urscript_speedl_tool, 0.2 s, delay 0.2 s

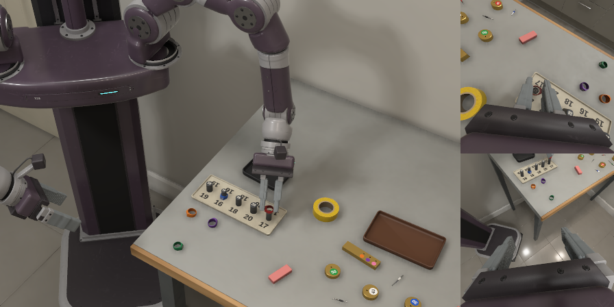R -362 1138 966, 65 73 20, 47 -18 -86, 94. L 86 1229 1058, -10 74 -66, -99 0 15, 21. Camera 1283, 0 71 71, 100 0 0

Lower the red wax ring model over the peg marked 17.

speedl(in_tool([0.000, 0.000, 0.000, 0.00, 0.00, 0.00]), a=5) # right
rq_move(0) # right
speedl(in_tool([-0.036, 0.000, 0.043, 0.00, 0.00, 0.00]), a=5) # left
rq_move(203) # left
